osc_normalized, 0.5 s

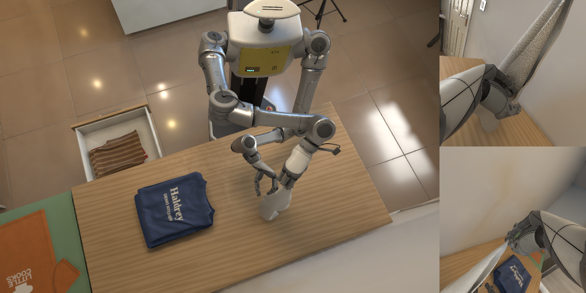R 718 1 1328, 28 -25 -93, 69 -62 38, 0, tips 20 57 130, 29 61 136, 6 49 131, -11 52 132. L 706 -45 1070, 88 -19 -44, -21 -98 0, 26, tips 15 -29 134, 25 -72 135, 6 -72 135, -11 -73 131. Base. Camera 959 -260 2459, -33 3 -94, 7 100 0

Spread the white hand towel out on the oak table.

[0.000, 0.000, 0.000, 0.000, 0.000, 0.000, 1.00, 0.000, 0.000, 0.000, 0.000, 0.000, 0.000, 0.000, 0.000, 0.000, 0.000, 0.000, 0.000, 0.000, 0.000, 0.000, 0.000, 0.000, 0.000, 0.50, 0.000, 0.000, 0.000, 0.000, 0.000, 0.000, 0.000, 0.000, 0.000, 0.000, 0.000, 0.000, 0.000, 0.000, 0.000]
